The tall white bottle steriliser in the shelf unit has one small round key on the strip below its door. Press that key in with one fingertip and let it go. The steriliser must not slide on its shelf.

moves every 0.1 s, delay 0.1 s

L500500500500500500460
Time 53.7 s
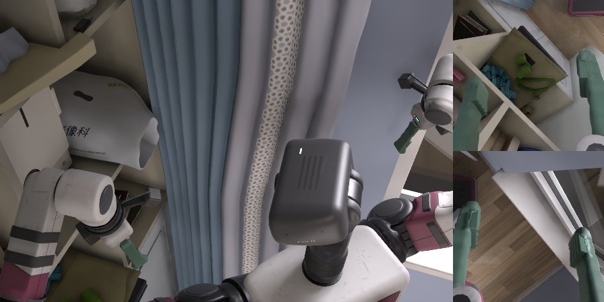C546 R604682433513595529592477532100e640655381 L452687374503595530563521425100e429672315

L502499504501500496460
L506498510501500489460
L511495519503500481500
L515491527505499475500
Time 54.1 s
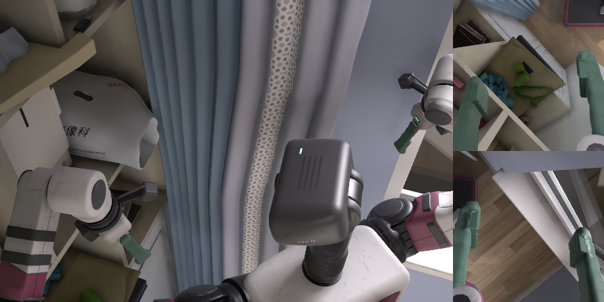C546 R604682433513595529592477532100e640655381 L454687377514594531565514425099e430671315

L519488534507498471460
L523484539509497468460
L526481542510495467460
L528480543510494467460
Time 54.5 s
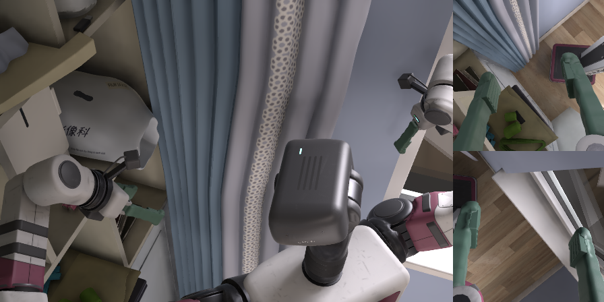C546 R604682433513595529592477532100e640655381 L462681392551576541569492428066e433666314

L526481541510492467460
L521481538511490467460
L510481534511487469460
L499481530511484471465
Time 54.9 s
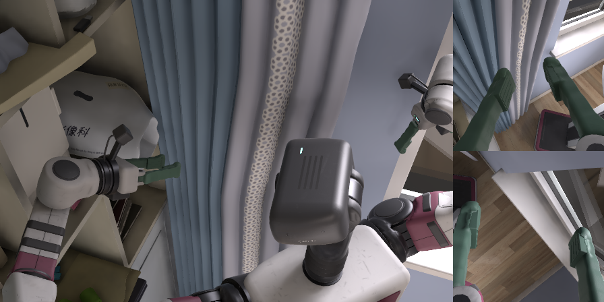C546 R605682433513595529592477532100e640655381 L472672411573533560568466435026e433664318

L489483525511483474500
L483486520510483477500
L480489517508484479500
L479491514507485481500
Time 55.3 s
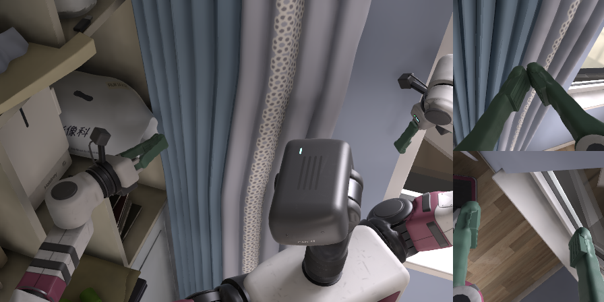C546 R604682433513595529592477532100e640655381 L467667419564502577568451445000e427675317

L479495513506486482500
L480498513505486483500
L479502515503486483500
L477505517502485482500
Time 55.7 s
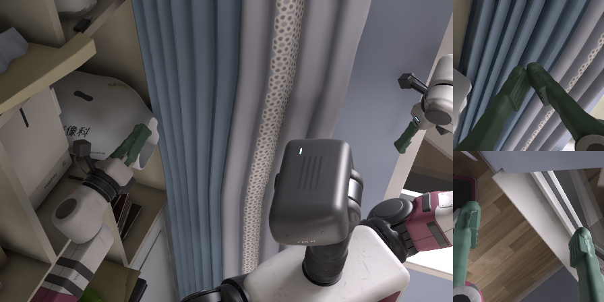C546 R604682433513595529592477532100e640655382 L457665425544481588564437455000e421697320

L474510521500483481500
L468514525497479479500
L463518524495476479500
L457521519494474480500
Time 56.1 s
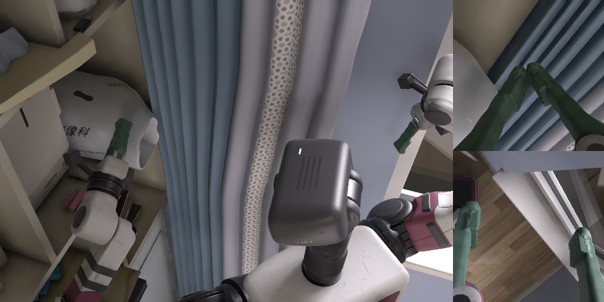C546 R604682433513595529592477532100e640655381 L445670435512474596552419472000e423728341

L456524511494472479500
L457526503494472479500
L463528497494472478500
L471531492494473477500
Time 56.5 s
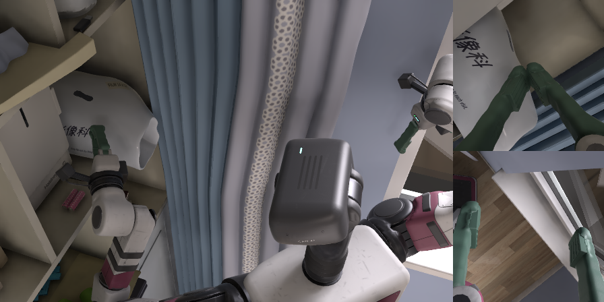C546 R604682433513595529592477532100e640655381 L426682438462488592527404499000e440747369

L479533491493474476500
L484534492492474476500
L488531494491475478500
L491527497491477482500
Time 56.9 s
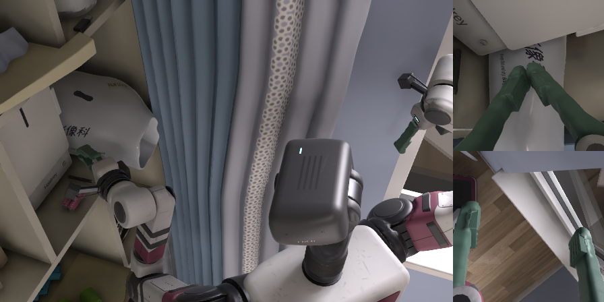C546 R604682433513595529592477532100e640655381 L419695435435512575495401512000e454749384

L492521498491480486500
L493514498493484491500
L496507498495490495500
L498503499
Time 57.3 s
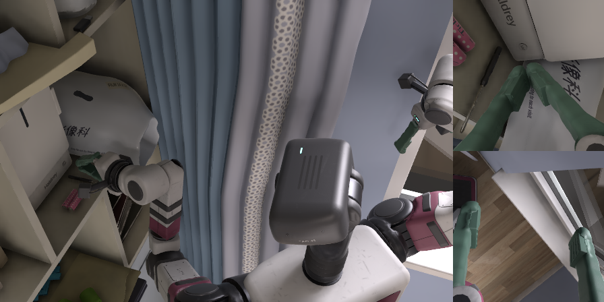C546 R604682433513595529592477532100e640655381 L417703435422533554473405518000e464744394

hold
hold
hold
hold
L495503505499499498500
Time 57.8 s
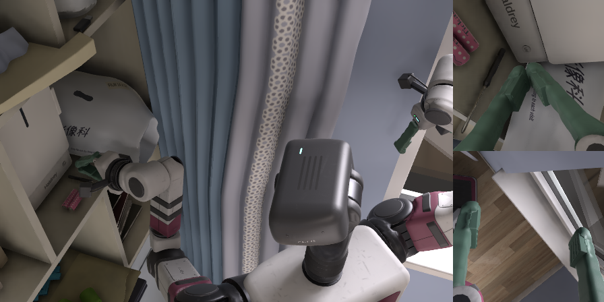C546 R604682433513595529592477532100e640655381 L416703435422534552472406519000e465744395

L490507510498499497500
L487509512498500497500
L486510511498501497500
L487509509
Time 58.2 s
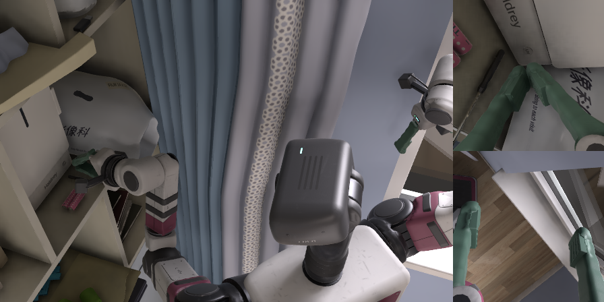C546 R604682433513595529592477532100e640655382 L412707439423539550468408521000e460742394

L490507506500500499500
L493505504
L495504503
L496503502
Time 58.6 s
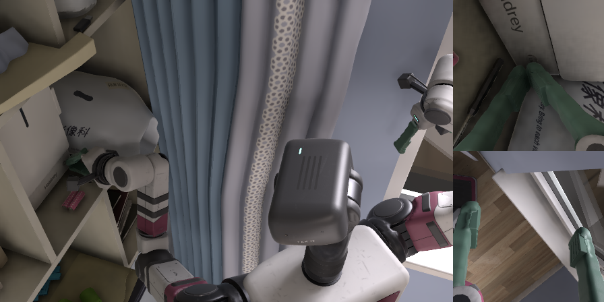C546 R604682433513595529592477532100e640655381 L408710442424540550466408522000e458743392

L496502501500500500500
L496502501
L494504502
L493505502
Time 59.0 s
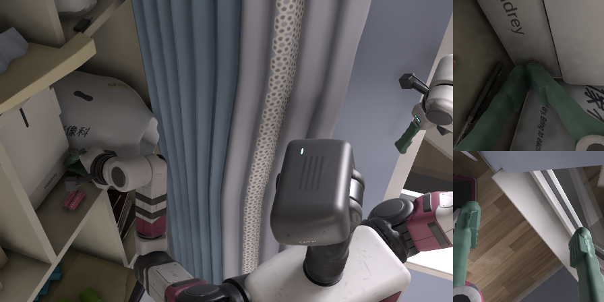C546 R605682433513595529592478532100e640655381 L407710442423540550467408522000e457743391

L492506503
L492506503499500499500
hold
hold
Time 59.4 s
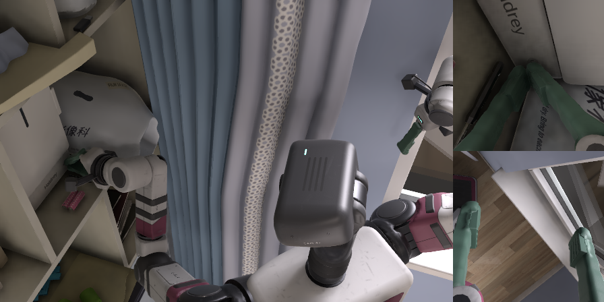C546 R606682433513595529592478532100e640655381 L407710442423540550467408522000e457743391

L499502501
L507497498
L513489493502502502500
L520482488504504506540
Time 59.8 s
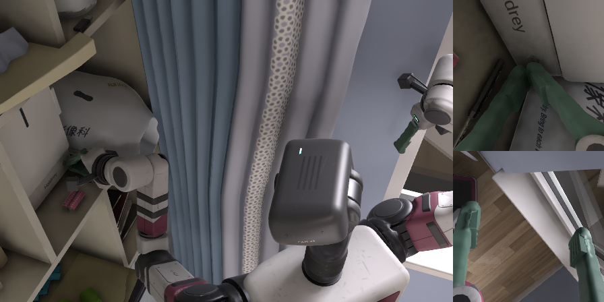C546 R603682434514595529592477532100e640655381 L409709441424539552468408522000e459743393

L524477484506505509540
L524475483509507511540
L521475484510508512540
L518477486510508512540
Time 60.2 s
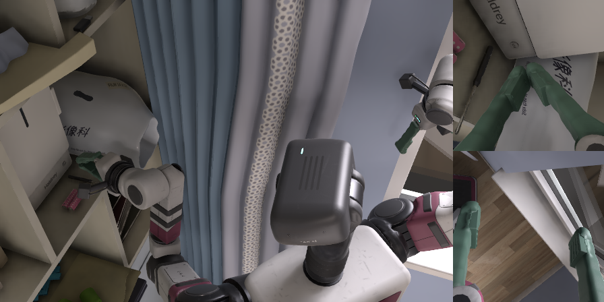C546 R605682433513595529592478532100e640655382 L420698434425520563485402512004e465747393

L515480489509506511540
L512484491508505509540
L509488494506504506540
L506491496504503504540
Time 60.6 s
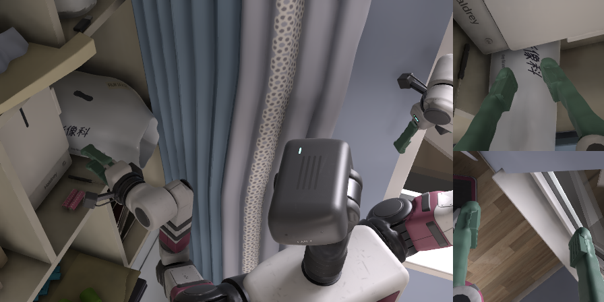C546 R604682433513595529592477532100e640655381 L425691430429502570498400501038e470749392

L503495498502502502540
L500499499500500501540
L499501500500500500540
L500500500500500500535
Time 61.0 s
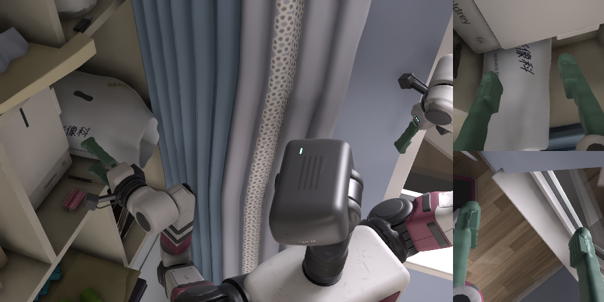C546 R604682433513595529592477532100e640655381 L426690429430500571500400500074e470750392

hold
hold
L500500500
hold
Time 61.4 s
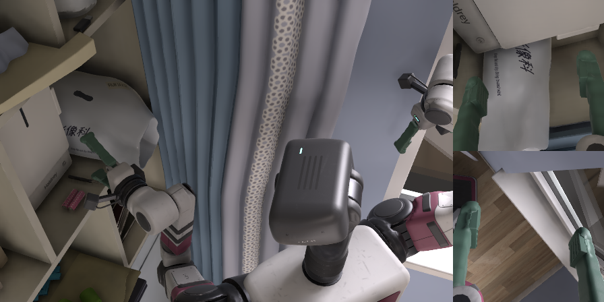C546 R604682433513595529592477532100e640655381 L426690429430500571500400500100e470750392

hold
hold
hold
hold
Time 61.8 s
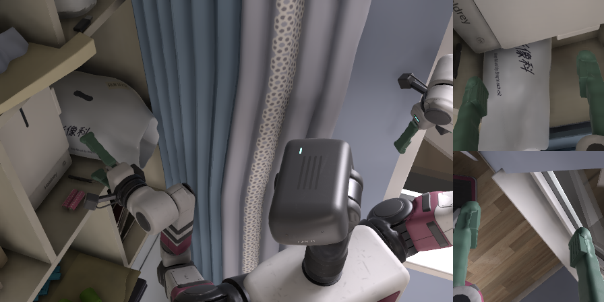C546 R604682433513595529592477532100e640655381 L426690429430500571500400500100e470750392

hold
hold
hold
hold
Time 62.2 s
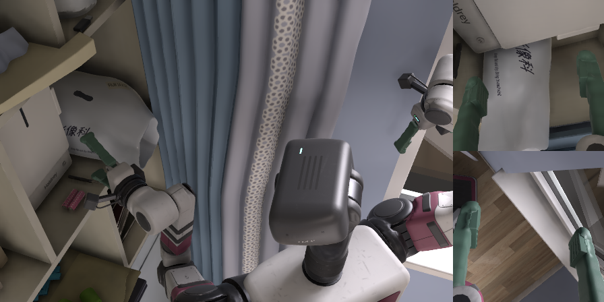C546 R604682433513595529592477532100e640655381 L426690429430500571500400500100e470750392

done
